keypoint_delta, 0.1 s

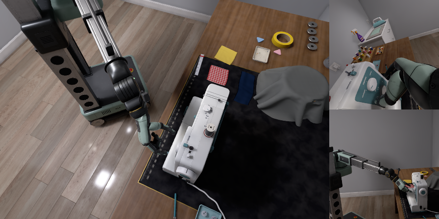R -7 683 235, 82 55 -16, -38 31 -87, 41, tips 15 8 124, 14 85 125, 6 44 74, -10 40 65. Camera 899, -2 88 47, 100 3 0

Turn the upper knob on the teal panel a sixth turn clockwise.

R505496501497506491500498497t500500500i500500500m500500499r500500501
